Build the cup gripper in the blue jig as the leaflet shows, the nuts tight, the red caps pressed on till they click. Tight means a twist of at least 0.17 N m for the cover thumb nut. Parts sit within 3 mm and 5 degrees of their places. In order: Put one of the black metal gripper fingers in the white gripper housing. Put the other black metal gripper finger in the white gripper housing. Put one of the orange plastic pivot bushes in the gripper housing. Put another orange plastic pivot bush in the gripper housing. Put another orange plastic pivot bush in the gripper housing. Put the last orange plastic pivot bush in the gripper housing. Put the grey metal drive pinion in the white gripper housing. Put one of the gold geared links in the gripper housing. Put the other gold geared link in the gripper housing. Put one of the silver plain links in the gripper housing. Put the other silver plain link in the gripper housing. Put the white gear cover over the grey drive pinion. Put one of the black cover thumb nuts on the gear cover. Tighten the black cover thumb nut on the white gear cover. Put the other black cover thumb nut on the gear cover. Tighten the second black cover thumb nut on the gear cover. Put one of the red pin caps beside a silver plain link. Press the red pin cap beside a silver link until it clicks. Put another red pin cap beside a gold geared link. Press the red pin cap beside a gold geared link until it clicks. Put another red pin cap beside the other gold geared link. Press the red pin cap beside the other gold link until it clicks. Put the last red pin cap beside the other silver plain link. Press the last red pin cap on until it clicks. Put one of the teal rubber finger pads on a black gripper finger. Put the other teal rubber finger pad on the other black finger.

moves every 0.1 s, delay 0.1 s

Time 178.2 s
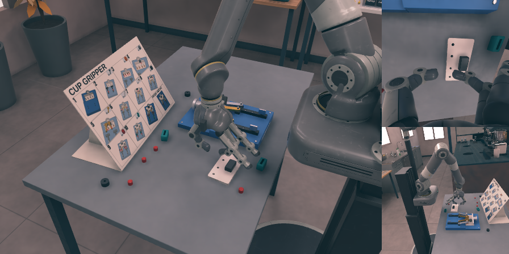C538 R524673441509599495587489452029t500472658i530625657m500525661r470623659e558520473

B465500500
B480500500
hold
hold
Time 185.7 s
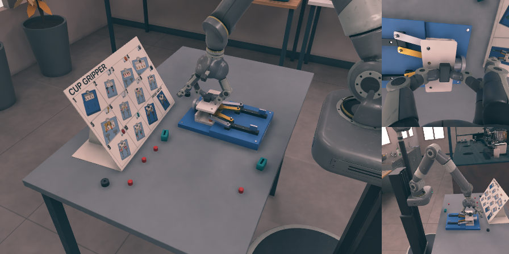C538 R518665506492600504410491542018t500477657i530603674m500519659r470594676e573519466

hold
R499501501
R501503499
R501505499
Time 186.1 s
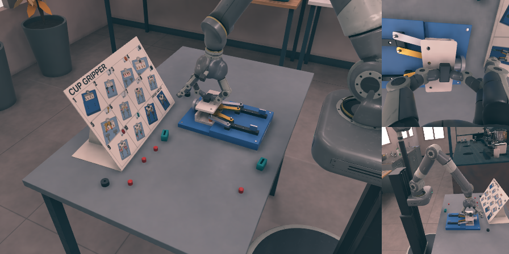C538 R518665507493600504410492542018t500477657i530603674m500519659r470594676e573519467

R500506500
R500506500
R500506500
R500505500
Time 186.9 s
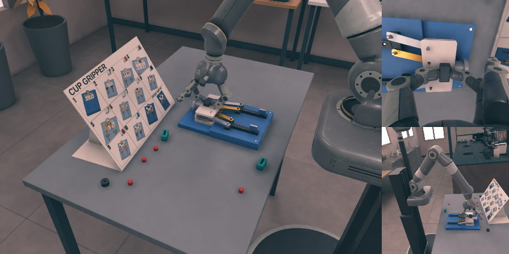C538 R518670506493600504410492542018t500477657i530603674m500519659r470594676e570522469

hold
R501500500t500503499i500503498m500494498
R500501500t500501500i500501500m500499500
R500500500t500498500m500501500
Rt500497499m500503499
Rt500496499i500501500m500503499
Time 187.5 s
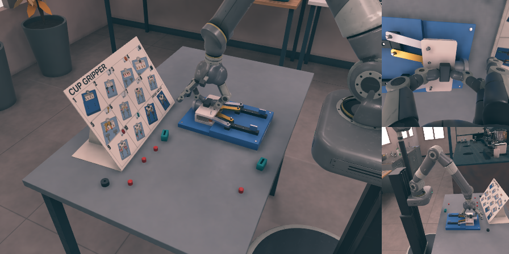C538 R518670506493600504410492542022t500475658i530603674m500521660r470594676e570522469

R500498500m500504500r500502499
R500494500i500509494r500514493
R500490500m500503501r500520489
R499487503t500500501i500515489r500520488
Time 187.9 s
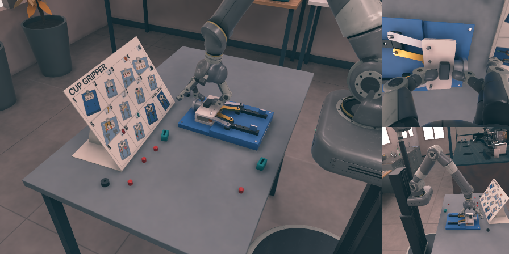C538 R518668506493600504410492542028t500472657i530606672m500524660r470603672e571521468

R496487507500502499500i500510492r500515489
R493492514499508499500r500510492
R490497521499515499500i500505496r500507494
R487501527499523499500i500513489
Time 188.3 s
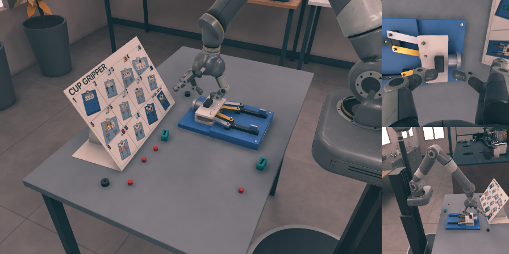C538 R515664512495600504416493553030t500472658i530613667m500525660r470622659e570522468

R484503530499529499500
R484504532499534499500i500509492
R483505533499538499500i500505496r500501499
R483506534499539499500
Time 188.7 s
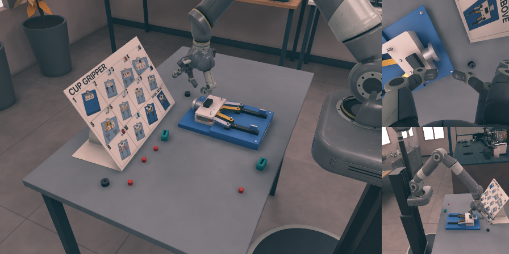C538 R509665524498600503446496584030t500472658i530622659m500525660r470624658e563528470

R483507534499537499500i500502498
R485507531499533500500
R487507528499528501500
R489508523500521501500
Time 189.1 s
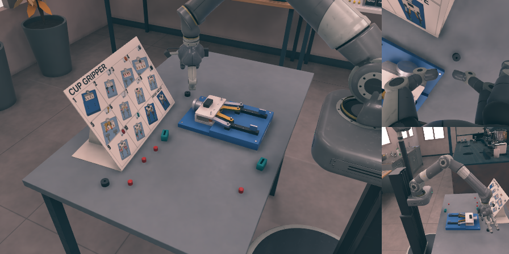C538 R501668540501600500503500600030t500472658i530625657m500525660r470625657e551544476

R491509518500514501500
R494509512500508501500
R498508507
R500505502
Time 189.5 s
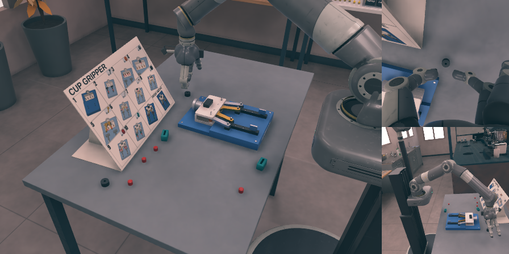C538 R498672545500600500518500598030t500472658i530625657m500525660r470625657e549551479

hold
R499500500
hold
R500501500
R501507500
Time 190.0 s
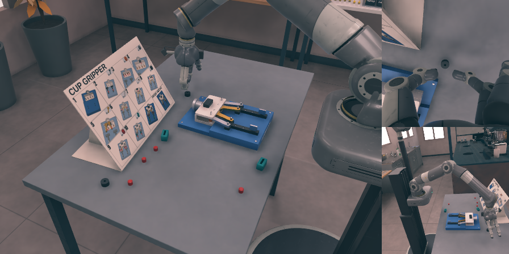C538 R498673546500600500518500598030t500472658i530625657m500525660r470625657e549552479

R501514500
R501520500
R500522500
R500518500
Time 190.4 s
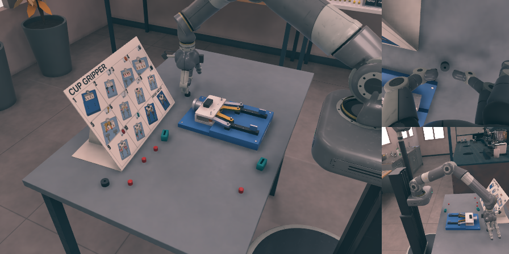C538 R498679546500600500517500598030t500472658i530625657m500525660r470625657e548555480

R501513500
R501508501
R500506500
hold
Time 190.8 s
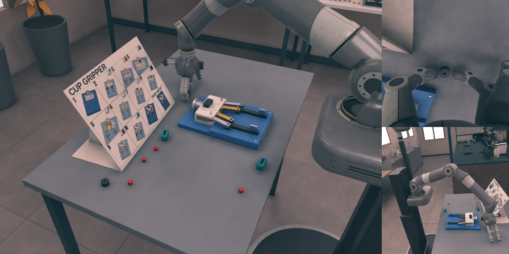C538 R498685546500600500517500598030t500472658i530625657m500525660r470625657e547559482

hold
hold
hold
R501500500t500504500m500496500
R501501500t500505500m500495500
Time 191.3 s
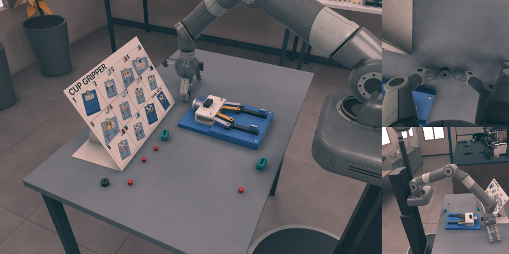C538 R498686546500600500517500598030t500472658i530625657m500525660r470625657e547559482

R501501500m500495500
R501502500t500504500m500495500
Rt500498500m500499500
Rt500500499i500498502m500497498r500498502
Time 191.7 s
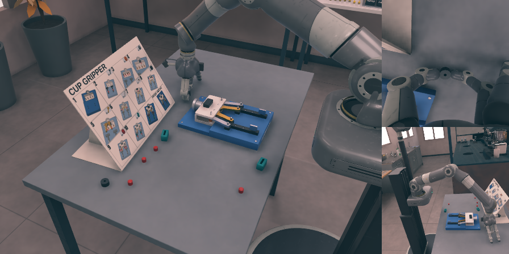C538 R498686546500600500517500598021t500476658i530625657m500521660r470625657e547559482

Ri500493506m500497498r500493506
R500500500t500502499m500496499r500493506
R500495500i500493506r500492506
R500489499t500502499i500492506r500492506
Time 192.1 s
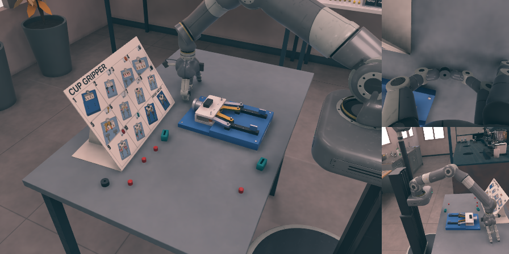C538 R498686546500600500517500598020t500476657i530620661m500519660r470620661e547559482

R501483499t500503499r500492506
R503481497500499500500i500497502r500492505
R508482492500495500500i500496502m500496498r500493504
R515485485500489499500
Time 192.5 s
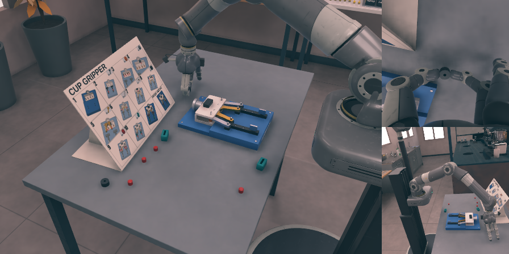C538 R499679545500600500516500599019t500476657i530613667m500519660r470609669e549552479

R521485479500481499500i500495503
R525484475500474500500i500496503r500499501
R528482472499467500500
R530482470499462499500
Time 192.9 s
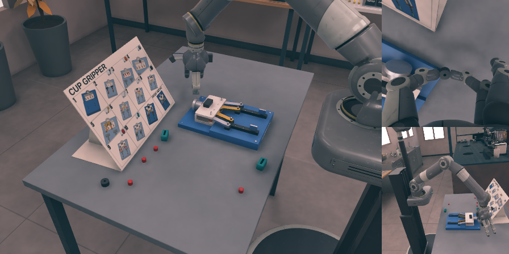C538 R507673537500600501489499599019t500476657i530608670m500519660r470606670e555541476

R530483469499462499500e532467493
R530484469499464499500
R528487473499470499500
R524492477499476499500
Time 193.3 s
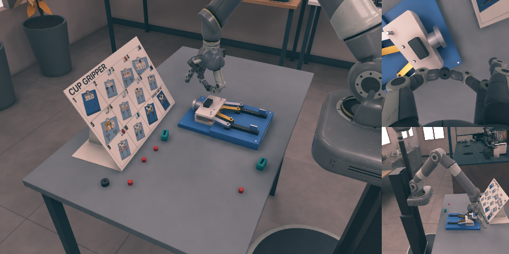C538 R523665522499600501432499574019t500476657i530606671m500519660r470606671e572523471

R518498481499484499500
R514503486499492499500
R508508492499496499500
R503510497
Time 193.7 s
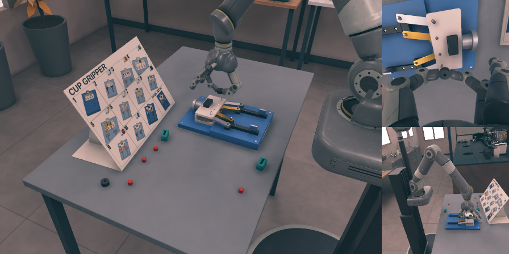C538 R530664515500600501419500558019t500476657i530606671m500519660r470606671e576519470

R501507500
R500502500500501500500
hold
hold
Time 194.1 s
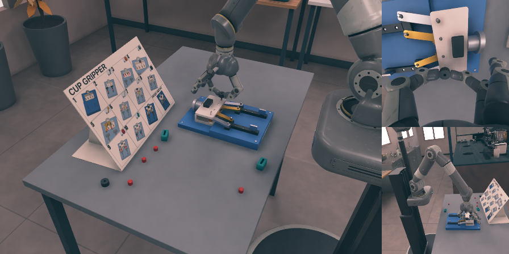C538 R531667514500600500418500557019t500476657i530606671m500519660r470606671e575521471

R500501501
R501502502
R501503501
R500503500
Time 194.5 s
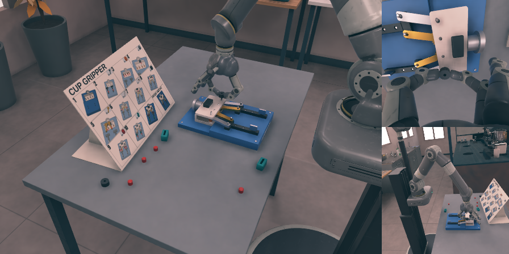C538 R531667515500600500418500557019t500476657i530606671m500519660r470606671e575521471

R500503500
R500504500
R500506500
R500508500500502500500
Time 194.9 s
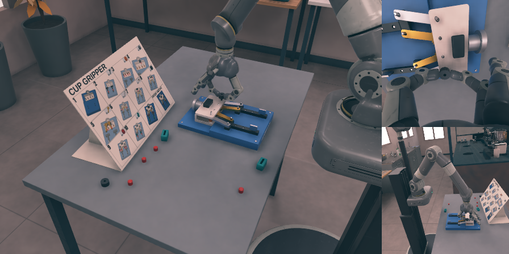C538 R531669515500600500418500557019t500476657i530606671m500519660r470606671e574522472

R500505500500512500500
R500501500501525500500
R500500501501538500500
R501500501500547500500
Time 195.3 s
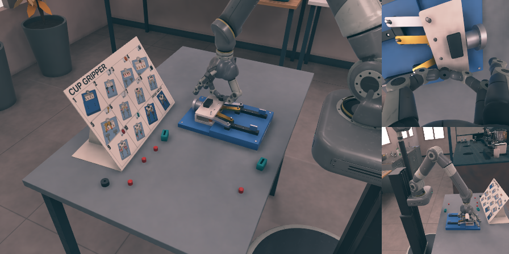C538 R531671515500600500431500572019t500476657i530606671m500519659r470606671e571523471

R501500500500551500500
R500500500500551500500
R500500500500548500500
R500501500501543500500
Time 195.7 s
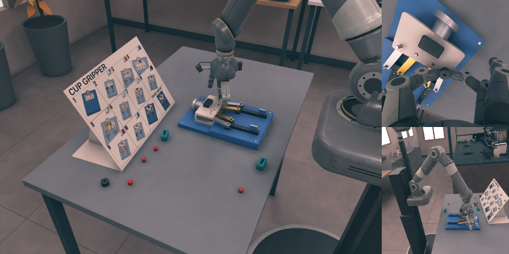C538 R531671515501600500500500600019t500476657i530606671m500519660r470606671e565523465

R500501500501532500500
R500500500500520500500
R500500500500509500500
hold
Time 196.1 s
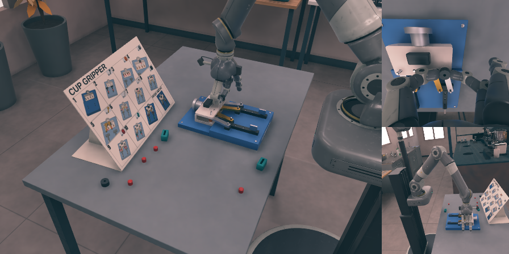C538 R531671515500600500550500587019t500476657i530606671m500519660r470606671e561524461

hold
Rt500502499m500497499
R500499500t500501500m500499500
Rt500499500m500501500
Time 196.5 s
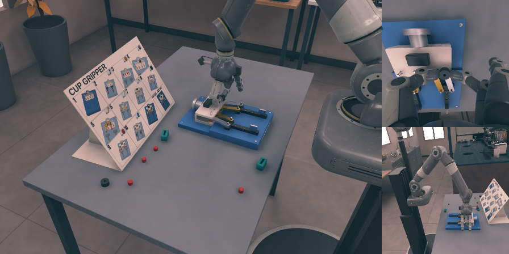C538 R531671515500600501550499587019t500476657i530606671m500519660r470606671e561524461

R500499500t500498500m500502500
Rt500496500m500503500
R500500500500498500500t500496500m500504499
R499501500500485500500i500502499m500504500r500502499
R498501501499470500500t500499500i500510493r500510493
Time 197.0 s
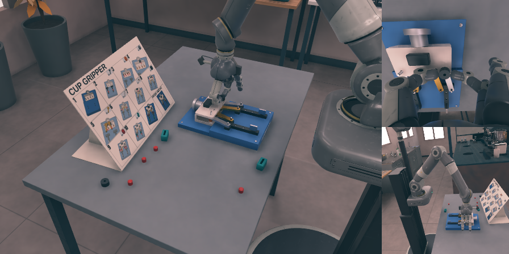C538 R531670515500600501546499589027t500472658i530606671m500523660r470606671e562524461

R498500501499463500500i500513491r500514490
R496500499500462500500i500512491m500501500r500514490
R490500495500471500500t500501500i500509492r500510493
R487499492500483500500i500505495r500505496
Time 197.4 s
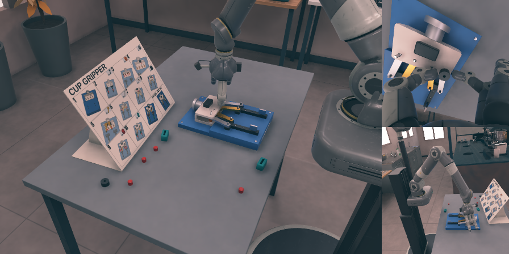C538 R530671515500600500499500600030t500472658i530619662m500525660r470619662e565523465

R491500489500492500500i500505496r500502498
R498500488
R506500493r500502498
R511500500i500504496r500503497
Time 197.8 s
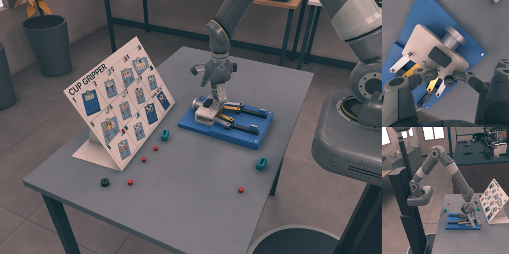C538 R527671510500600500482500598029t500472658i530621661m500525660r470623659e565523464

R511500504
R512500504i500503497
R511500502i500505496
R510500500m500496499
